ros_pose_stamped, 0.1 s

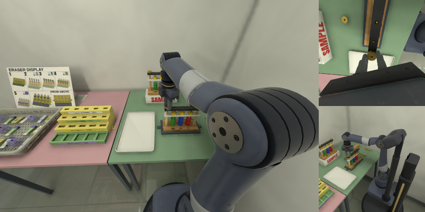R 447 94 177, 0 0 -100, -91 -41 0, 26. Base. Camera 25 151 539, 76 -3 -65, -3 -100 0
pose: {position: {x: 0.4473, y: 0.0941, z: 0.1771}, orientation: {x: 0.841, y: -0.542, z: -0.001, w: 0.001}}
gripper: {position: 0.0263}
base: {forward: 0.0000, left: 0.0000, turn_left: 0.000}

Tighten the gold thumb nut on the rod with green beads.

pose: {position: {x: 0.4477, y: 0.0929, z: 0.1776}, orientation: {x: 0.685, y: -0.729, z: -0.001, w: 0.001}}
gripper: {position: 0.0139}
base: {forward: 0.0001, left: -0.0001, turn_left: 0.000}
